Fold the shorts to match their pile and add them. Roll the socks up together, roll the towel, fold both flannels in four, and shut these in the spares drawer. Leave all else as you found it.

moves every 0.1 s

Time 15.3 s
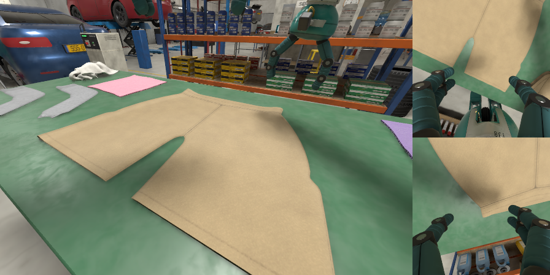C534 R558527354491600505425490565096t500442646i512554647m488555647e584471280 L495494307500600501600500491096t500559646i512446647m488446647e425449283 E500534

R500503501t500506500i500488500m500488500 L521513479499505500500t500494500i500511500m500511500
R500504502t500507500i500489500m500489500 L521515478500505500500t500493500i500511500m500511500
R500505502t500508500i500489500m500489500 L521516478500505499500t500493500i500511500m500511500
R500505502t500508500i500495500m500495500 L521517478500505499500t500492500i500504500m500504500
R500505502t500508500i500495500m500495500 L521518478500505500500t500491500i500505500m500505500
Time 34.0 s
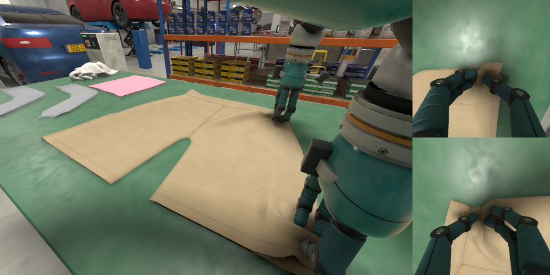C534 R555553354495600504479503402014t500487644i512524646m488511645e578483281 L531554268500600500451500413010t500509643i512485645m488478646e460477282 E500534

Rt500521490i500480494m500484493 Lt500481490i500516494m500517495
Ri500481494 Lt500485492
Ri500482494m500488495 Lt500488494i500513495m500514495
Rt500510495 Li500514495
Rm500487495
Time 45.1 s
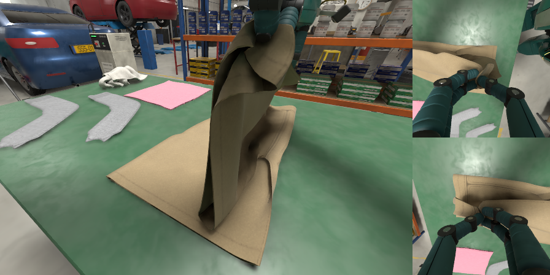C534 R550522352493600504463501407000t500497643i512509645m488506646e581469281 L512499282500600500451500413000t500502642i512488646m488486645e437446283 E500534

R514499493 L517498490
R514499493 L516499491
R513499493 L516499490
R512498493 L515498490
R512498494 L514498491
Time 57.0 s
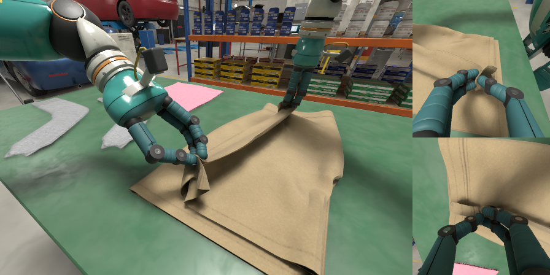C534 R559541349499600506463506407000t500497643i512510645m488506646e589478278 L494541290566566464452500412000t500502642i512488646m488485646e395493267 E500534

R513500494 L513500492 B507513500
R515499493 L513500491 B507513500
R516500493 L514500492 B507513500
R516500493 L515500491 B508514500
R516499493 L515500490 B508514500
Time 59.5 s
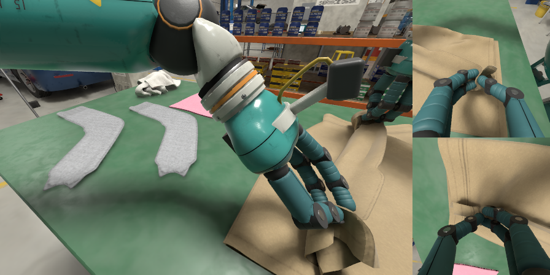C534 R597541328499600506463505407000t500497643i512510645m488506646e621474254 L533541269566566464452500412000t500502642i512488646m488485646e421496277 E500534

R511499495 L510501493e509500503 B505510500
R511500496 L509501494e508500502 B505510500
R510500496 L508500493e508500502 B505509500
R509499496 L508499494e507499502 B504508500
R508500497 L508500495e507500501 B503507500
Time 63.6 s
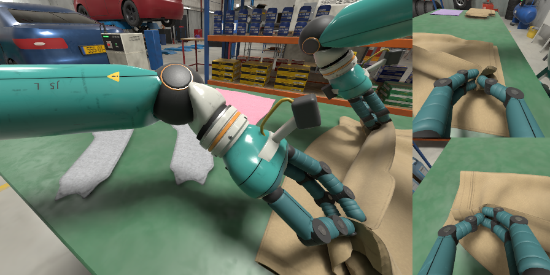C534 R598545328569568475465501406000t500497643i512509645m488506646e587482278 L536545268578546457452500412000t500502642i512488646m488485646e419512269 E500534

R497503502497500491500 L498502501
R497503502497500492500 L498502500499500498500
R497502502497499492500 L498502500499500498500
R497501502497499493500 L498502500499500498500
R499501501498500496500 L498501500499500499500
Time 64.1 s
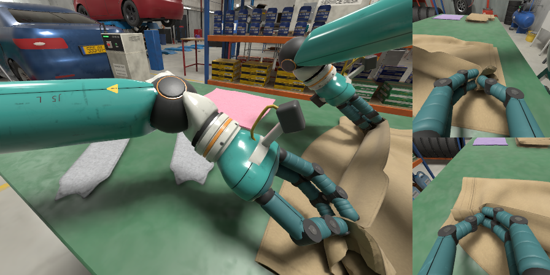C534 R597546328578555471465500406000t500497642i512509645m488506646e575486281 L535546268580541456452501412000t500502642i512488646m488486646e419515267 E500534

L499500500
R501500500
L500500500
hold
E496500
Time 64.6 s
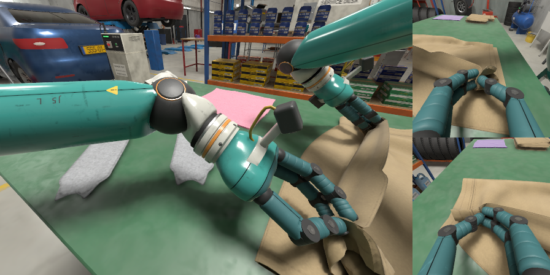C534 R597546329579554471465500406000t500497642i512509645m488506646e574487281 L535546269580541456452500412000t500502642i512488646m488486646e418515267 E500534

E477502
E446504
E413506
E389507
E380508
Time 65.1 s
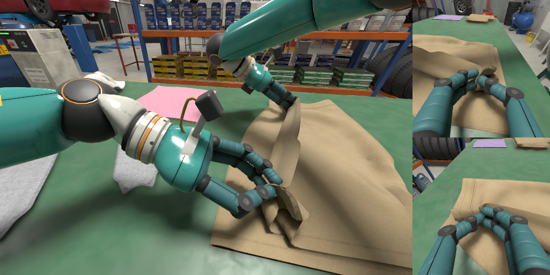C536 R550545358584554503503500400000t500497642i512509645m488506646e547486305 L515545279591541490489500401000t500502642i512488646m488486646e408515233 E478536

E390507
E417505
R500500500 E451503
hold
hold
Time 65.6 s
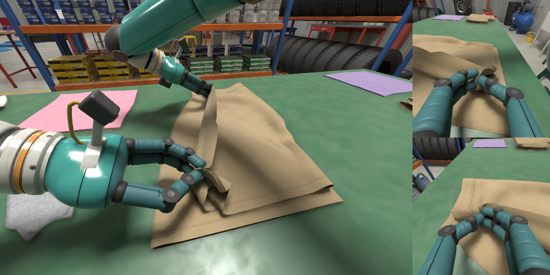C537 R499544367578554532538500408000t500497642i512509645m488506646e515486317 L494545281589541522525500403000t500502642i512488646m488486646e410514201 E457537

hold
hold
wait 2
R498500499501498499500 L498500499500500499500
R495501498502497498500 L495501498501500498500
R494501498502496497500 L494502498501500497500
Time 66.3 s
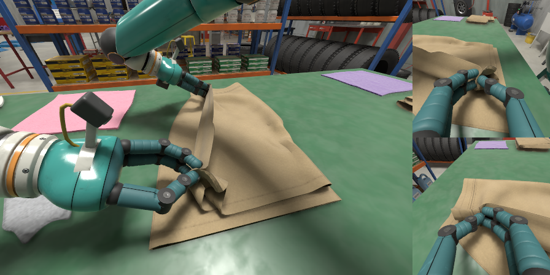C537 R497545367578552535541501409000t500497642i512509645m488506646e514486316 L493545281589539523525500403000t500502642i512488646m488486646e410515199 E457537

R493501498502495497500 L494501498501500496500
R492501497502495497500 L494501497501500496500
R493501497502495496500 L493502497501500496500
R493501497502494496500 L492502497501500496500
R492501497502494497500 L493502497501501496500
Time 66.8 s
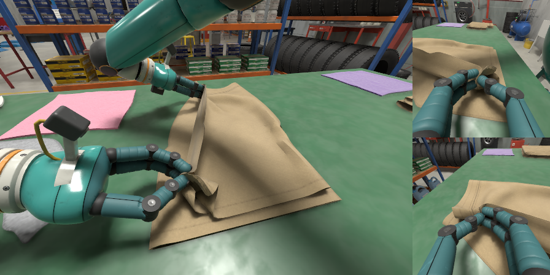C537 R493545365577546544549501413000t500497642i512509645m488506646e511488314 L489545280592532524525500403000t500502642i512488646m488486646e412519195 E457537

R492501497502495497500 L493502498501500496500e506510494
R492501497502495496500 L494502498501500496500e511515492
R493501497502495496500 L494501498501500496500e514518491
R494501497502495497500 L493501498500500496500e516518492
R494502497502495497500 L494502498500500497500e517517493
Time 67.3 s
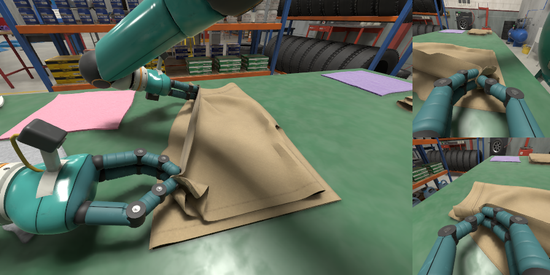C537 R489546364575539553557500418000t500497642i512509645m488506646e508489311 L486546279594524524525500403000t500502642i512488646m488486646e418527191 E457537

R495501499502496498500 L495501498501500498500e516514494
L497501498e510509497
R499500500500499499500 L499501499500500499500
R500500500
R500500500500500500500
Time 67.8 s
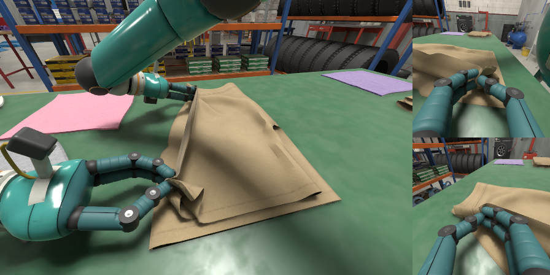C537 R488546363574536557561500420000t500497642i512509645m488506646e507490310 L484546278595522524525500403000t500502642i512488646m488486646e423531189 E457537

hold
hold
R499500501t500514492i500489495m500483492 L498500499t500487492i500517493m500513495
R497500500t500500498i500500499m500497497 L497500498t500501498i500505497m500503498
R496500499t500477503i500518502m500519500 L497500498t500523503i500486500m500486501
R496500500t500466503i500523502m500530500 L497500497t500533504i500478501m500477501
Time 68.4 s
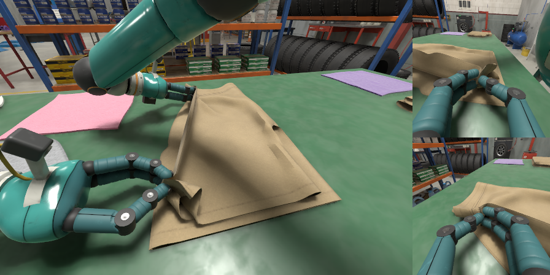C537 R487546363574536556560500420000t500493643i512512645m488508646e506490309 L484547278595522524525500403003t500506642i512488645m488484645e422531189 E457537

R497501500t500467503i500526502m500530501 L497500498t500532503i500474501m500475501
R497501499m500520500 L497500498t500522501m500485500e502502498
R496501499 L497500498t500510500m500494500e503503498
R496500499499499501500m500503500 L497500498e502502498
R496500498 L496500498e501501498
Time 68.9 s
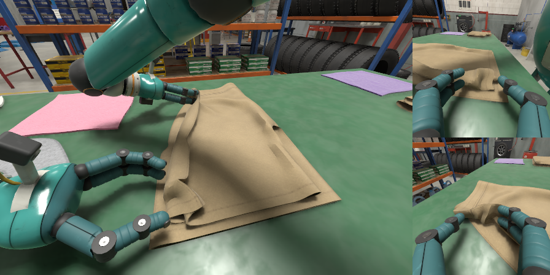C537 R485546363574537557561500421060t500461646i512538647m488538647e504491307 L482547276595522524525500403060t500539646i512462646m488462647e423532187 E457537

R495499498499499501500 L494500498e501501498
R493500497499498501500 L493500498e501502498
R493500497 L493499499e501501499
R494500497499499501500 L493499498e500501499
R494499497499499501500 L493499498e500501499
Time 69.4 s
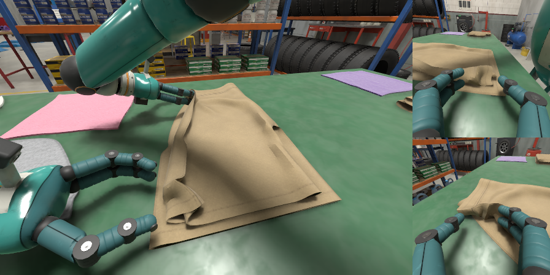C537 R481546362572539558563500422060t500461646i512538647m488538647e503490306 L478546275595522524525500403060t500539646i512462646m488462647e423532186 E457537

R495499497499499501500 L493500498e500501499
R494498496 L493499498e500500499
R495498496499499501500 L493499498e500500499
R495499495499498501500 L493499498e500500499
R495498496 L493498498e499500499
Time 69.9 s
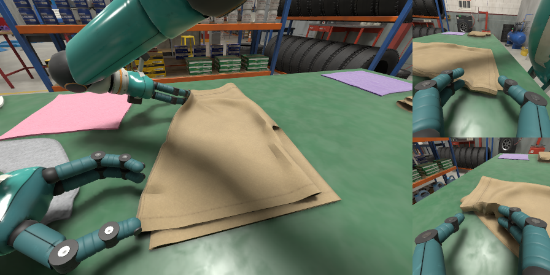C537 R478545359570541559565500424060t500461646i512538647m488538647e502489306 L474546274595522524525500403060t500539646i512462646m488462647e423533185 E457537

R495497495500499501500 L493498498e499500499
R495497494499499501500 L492498498e498499499
R496496495499499501500 L492497498e498499499
R495497494499499501500 L493497498
R496496494499499501500 L493497498
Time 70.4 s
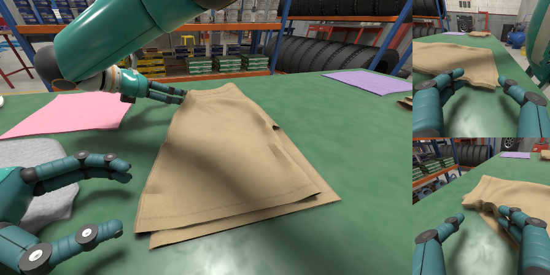C537 R476544357568543560566500425060t500461646i512538647m488538647e502487307 L470544273595522524525500403060t500539646i512462646m488462647e422532184 E457537

R496495494499499501500 L492496498
R497495494499499501500 L492496498
R497495493e499492502 L492497498
R497495493500499500500e498490501 L492497498
L495497499
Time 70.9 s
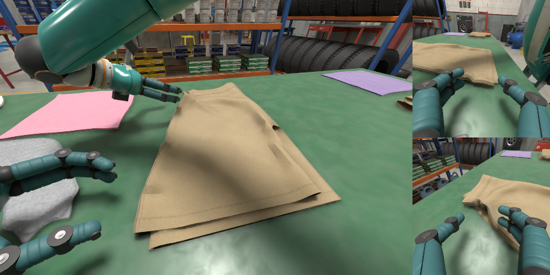C537 R473541353566545561568500427060t500461646i512538647m488538647e502483308 L466542272595522524525500403060t500539646i512462646m488462647e420531183 E457537

R499499499
hold
hold
hold
R502495501498501503500t500494500i500506500m500506500 L499494500499500502500t500506500i500494500m500494500
R503490502495503506500t500488500i500513500m500513500e508485511 L498488500499500504500t500514500i500486500m500486500
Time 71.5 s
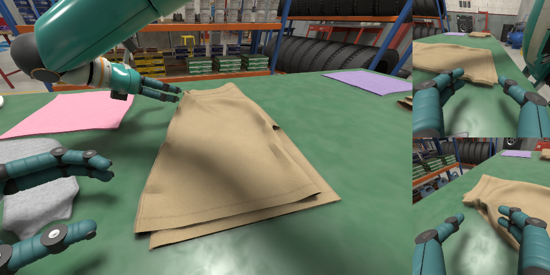C537 R473540353565547560568500426062t500460646i512539647m488539647e503482309 L465541272594523524525500403062t500540646i512461646m488461647e419530183 E457537

R504486503494505507500i500512500e508479512 L497484500499500506500t500519500i500478500m500478500
R505487502494505507500e509478512 L497483500498500506500t500518500i500480500m500480500
R505487503494505508500e511477512 L497483500498500505500t500513500
R506485504494505508500e512476512 L497481501499500506500t500509500
R508486504493505508500e514477512 L498481501499500507500
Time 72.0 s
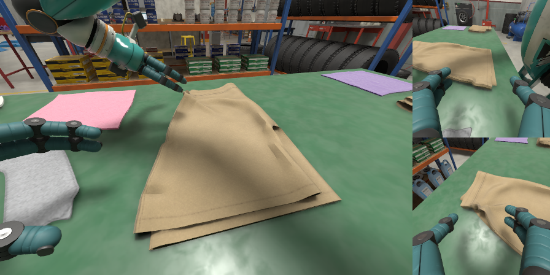C537 R476533354562562548561501420085t500449646i512550647m488550647e508470316 L463532272591534523525500403108t500563646i512438647m488438647e413524184 E457537

R509487504493506509500e516477512 L498480501498500507500
R509486506493506510500e517477511 L498479501498500507500t500500499
R510489506492506510500e520483511 L499480501498500506500
R510489506493506510500e524487512 L500479502499500505500
R511490506494506511500 L500479503499500504500
